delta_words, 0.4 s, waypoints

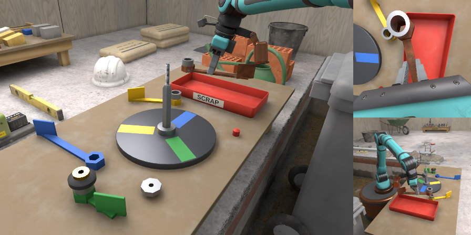R 131 300 848, -21 98 6, 31 0 95, 20. Base. Camera 618, 2 50 86, 100 -3 0

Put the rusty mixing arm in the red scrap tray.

R right 22 down 42 away 38 cw 16 close 19 B500500500
